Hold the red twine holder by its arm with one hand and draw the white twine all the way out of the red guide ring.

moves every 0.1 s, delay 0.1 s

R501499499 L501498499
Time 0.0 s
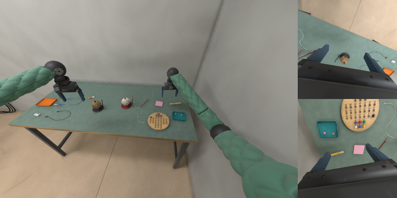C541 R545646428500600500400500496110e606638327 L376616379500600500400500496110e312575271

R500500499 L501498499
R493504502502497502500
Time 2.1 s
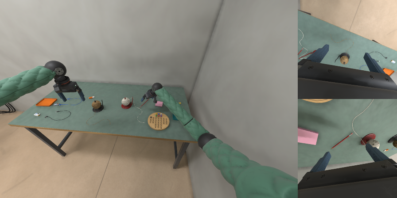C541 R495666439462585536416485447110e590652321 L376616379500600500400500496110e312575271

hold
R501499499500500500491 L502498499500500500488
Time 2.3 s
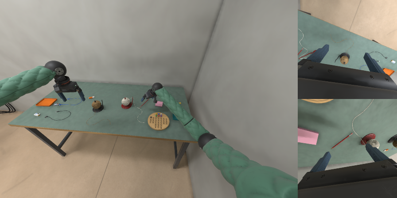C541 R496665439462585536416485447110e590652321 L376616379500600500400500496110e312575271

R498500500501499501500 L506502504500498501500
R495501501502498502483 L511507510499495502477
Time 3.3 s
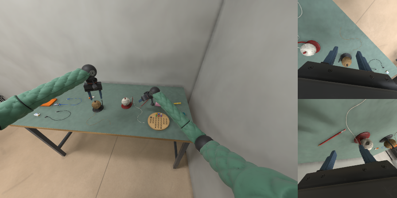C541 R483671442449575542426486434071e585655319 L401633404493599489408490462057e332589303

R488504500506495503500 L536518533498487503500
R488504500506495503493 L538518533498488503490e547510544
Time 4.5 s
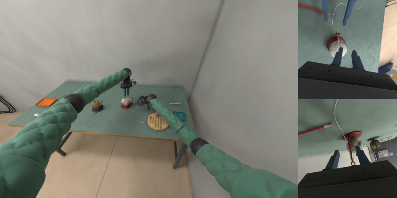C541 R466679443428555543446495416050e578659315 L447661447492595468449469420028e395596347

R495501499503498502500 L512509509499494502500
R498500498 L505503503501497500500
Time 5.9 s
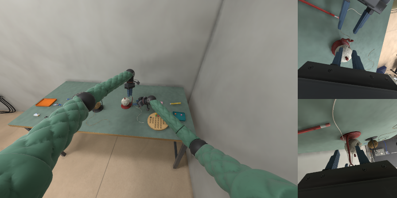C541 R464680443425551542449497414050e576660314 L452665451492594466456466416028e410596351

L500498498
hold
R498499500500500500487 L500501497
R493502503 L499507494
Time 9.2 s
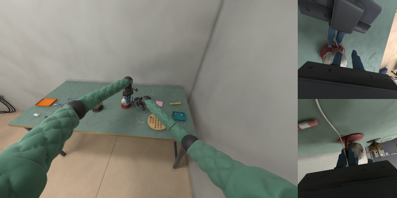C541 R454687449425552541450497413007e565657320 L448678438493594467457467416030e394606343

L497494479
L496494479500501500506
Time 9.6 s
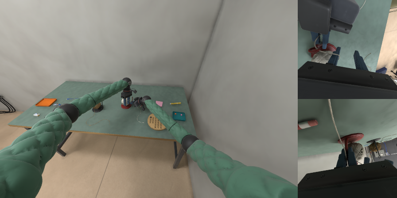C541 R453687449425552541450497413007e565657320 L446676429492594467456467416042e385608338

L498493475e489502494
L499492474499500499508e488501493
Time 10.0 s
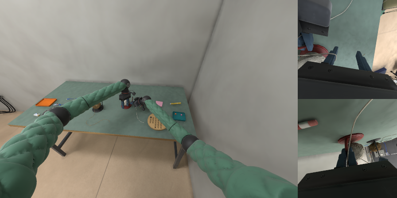C541 R454687449425552541450497413007e565657320 L444673419493594467456468416056e375609333

L499493472
L499493473500500500509
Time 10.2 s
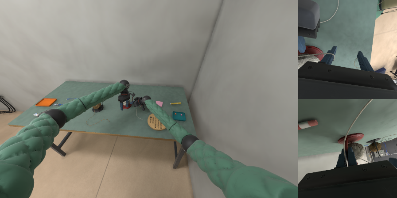C541 R454687449425552541450497413007e565657320 L444672413493594467456467416065e371610330

L499494472e487495494
L499495472e485487496
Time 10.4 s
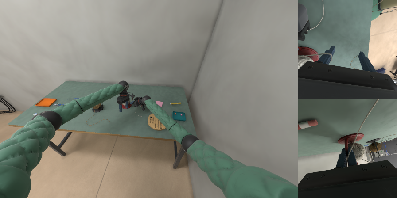C541 R454687449425552541450497413007e565657320 L444672407493594467456468416075e366609328

L498494472e486490495
L499494472
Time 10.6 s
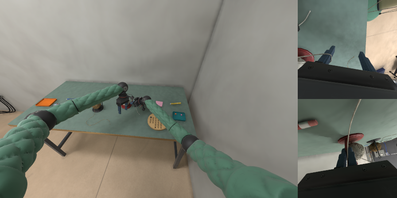C541 R454687449425552541450497413007e565657320 L443671401493594467456468416074e362606325

L498494472
L499495472499501500460
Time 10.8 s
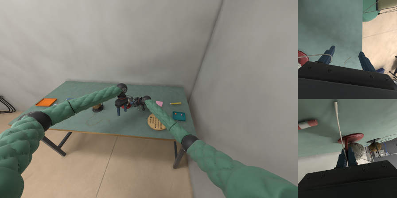C541 R454687449425552541450497413007e565657320 L443670397493594467456468416074e360606324

L501497475499501500460
L503499479500500500460
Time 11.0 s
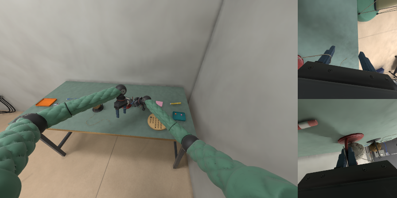C541 R454687449425552541450497413007e565657320 L442669391493594467455467417075e357606321

L504502489500500500500
L504503499500501499460
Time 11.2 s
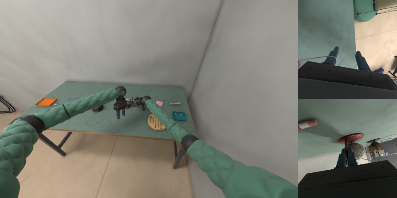C541 R454687450425552541450497413007e565657320 L443670387493594467455467417034e355607319

L503503506500501499465
L501501508
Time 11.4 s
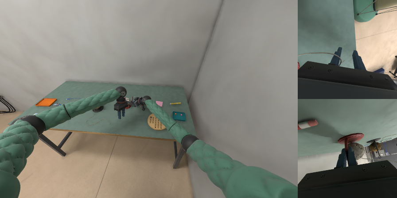C541 R454687450425552541450497413007e565657320 L443671389493594467454468417020e355608320

hold
L500498501
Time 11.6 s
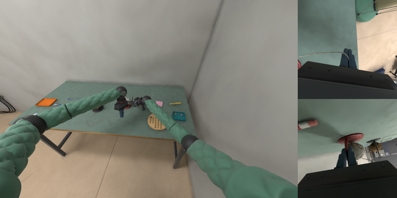C541 R454687449425552541450497413007e565657320 L443671390493594467454468417000e356608320

hold
hold
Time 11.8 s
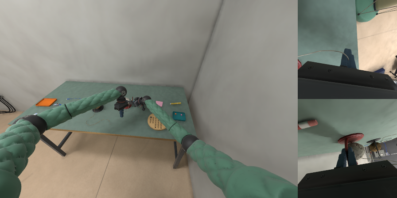C541 R454687449425552541450497413007e565657320 L443671390493594467454468417000e356608320

hold
hold
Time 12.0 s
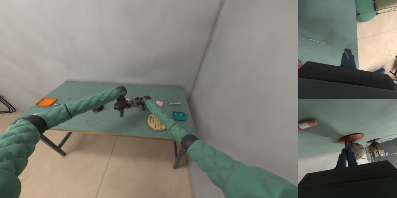C541 R454687450425552541450497413007e565657320 L443671390493594467454468417000e356608320

hold
hold
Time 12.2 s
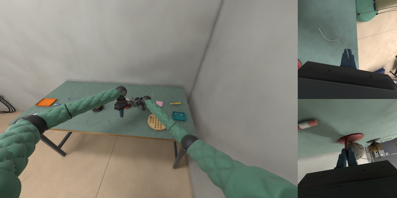C541 R454687450425552541450497413007e565657320 L443671390493594467454468417000e356608320

L502497498
hold
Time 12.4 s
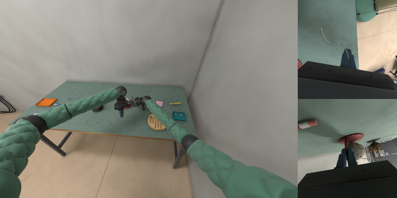C541 R454687450425552541450497413007e565657320 L443671390493594467454468417000e356608320

hold
hold
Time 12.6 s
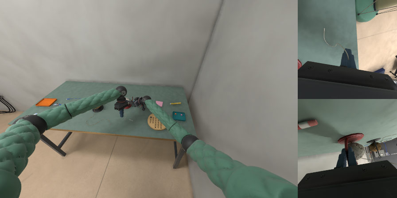C541 R454687450425552541450497413007e565657320 L443671390493594467454468417000e356608320

hold
L501505503500498501500
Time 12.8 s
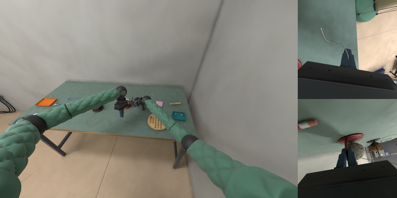C541 R454687450425552541450497413007e565657320 L443671390493594467454468417000e356608320

L501514508500495501500
L501528512500493501500
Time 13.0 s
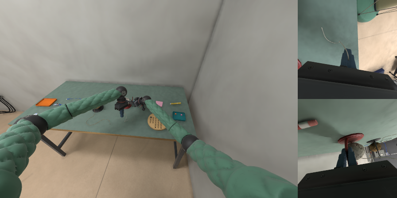C541 R454687450425552541450497413007e565657320 L443674392494594467457467416000e358609321

L500538513501492501500e518515506
L500539511501493501500e517515505
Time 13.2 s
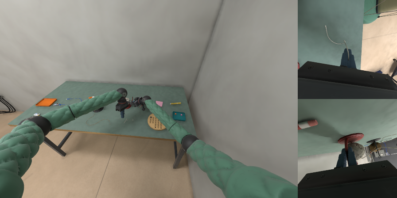C541 R454687450425552541450497413007e565657320 L443680394495594466461467414000e359611321

L500534508501494501500e516515503
L501521504e513511503
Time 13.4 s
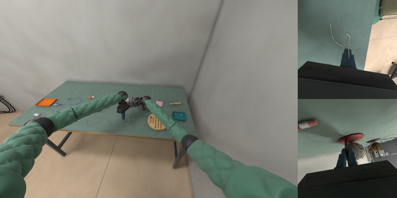C541 R454687449425552541450497413007e565657320 L443691397496594466467467412000e363615321

L501510501501499500500
hold
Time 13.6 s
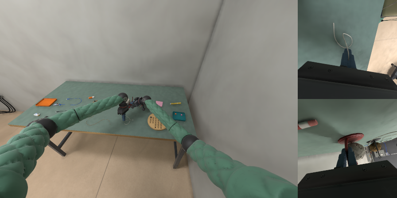C541 R454687449425552541450497413007e565657320 L443693397496594466468467411000e363616321

hold
hold
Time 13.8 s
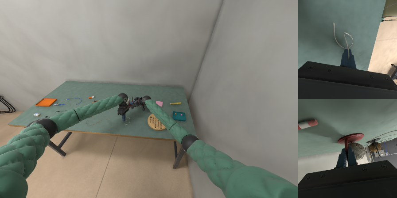C541 R454687450425552541450497413007e565657320 L443694398497594467468468411000e364616321

hold
R501497498501500501525 L501499500500500500535
hold
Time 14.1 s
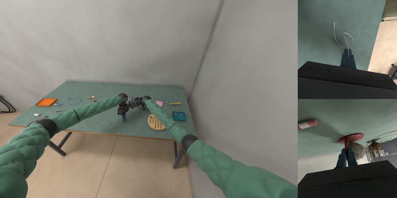C541 R454687449425552541450497413007e565657320 L443694398497594467468468411000e364616321

L501498499
R501498499500500500500
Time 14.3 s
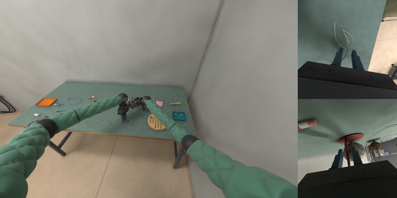C541 R454686449425552541450497413032e565657320 L443694398497594467468467411035e364616321

R502498499 L501497499
R504496497 L501493500
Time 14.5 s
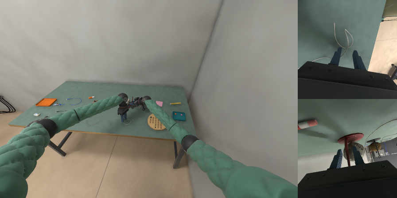C541 R454686449425552541450497413032e565657320 L443694398497594467468467411035e364616321

R508493495 L501486502
R516488491 L501473505
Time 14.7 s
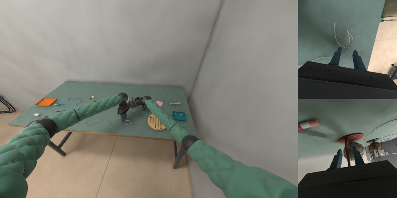C541 R455686449425552541450497413032e566657320 L443692398497594467468468411035e364616321

R523483487 L502461507501499500509
R526477485 L502455508e503483512
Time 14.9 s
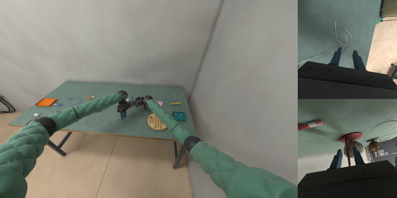C541 R459683447425552541450497413032e569658318 L443685400497594467468468411035e363614322

R525471485 L502455508500500500521
R525465486 L502460508
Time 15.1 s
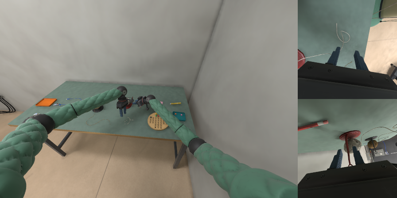C541 R465676443425552542450497414032e578659315 L443674402497595468468468411056e362608325

R524461486500500500515 L502468506500500500512
R522462487 L501482503
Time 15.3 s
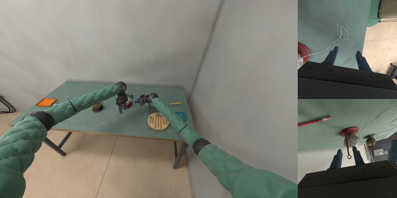C541 R470668440425552542450497414032e584659314 L443667404497595468468468411068e361606326

R519466489500500500537 L500492501
R512478493
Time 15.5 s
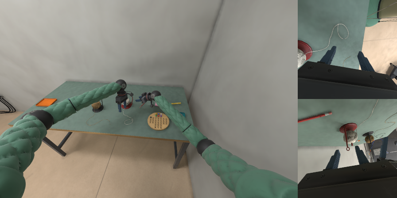C541 R474662438426552542450497414058e587658314 L443665404497595468468469411068e361605326

R505490496 L501498499
R502497498
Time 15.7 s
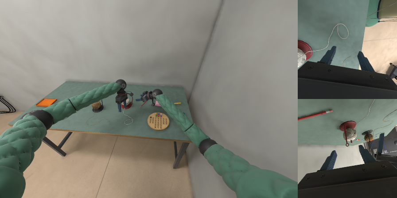C541 R476659437426552542450497414069e590658314 L443665404497595468468468411068e361605326

L501498499500500500503
hold
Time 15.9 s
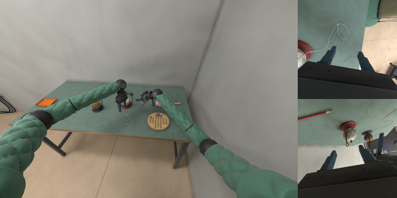C541 R476659437426552542450497414069e590658314 L443665404497595468468468411068e361605326

hold
hold
L502499499
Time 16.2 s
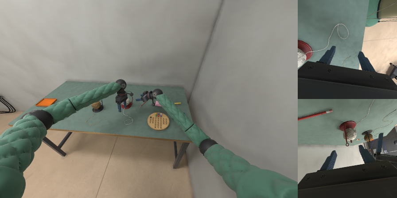C541 R476659437425552542450497414069e590658314 L443665404497595468468468411071e361605326

R501498499
hold
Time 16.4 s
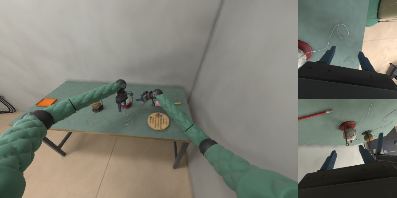C541 R476659437425552542450497414069e590658314 L443665404497595468468468411071e362605326

hold
hold
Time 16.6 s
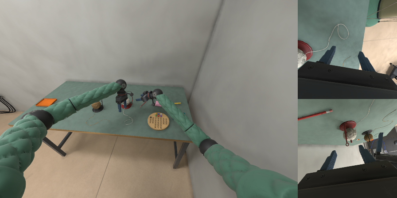C541 R476659437425552542450497414069e590657314 L443665404497595468468468411071e362605326

hold
hold
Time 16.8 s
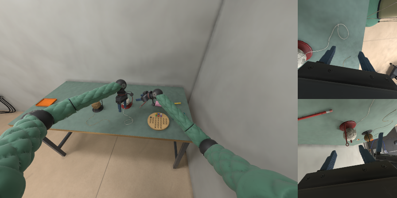C541 R476659437425552542450497414069e590657314 L443665404497595468468468411071e362605326

hold
hold
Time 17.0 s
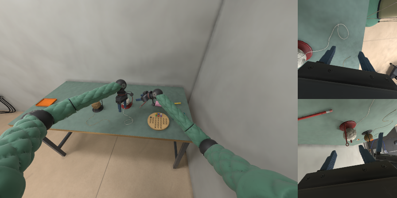C541 R476659437425552542450497414069e590657314 L443665404497595468468468411071e362605326

hold
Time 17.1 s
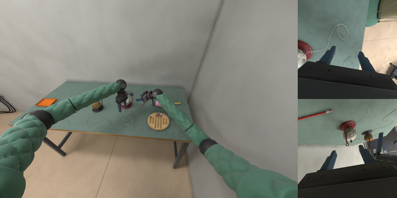C541 R476659437425552542450497414069e590657314 L443665404497595468468468411071e362605326

L501498499
done
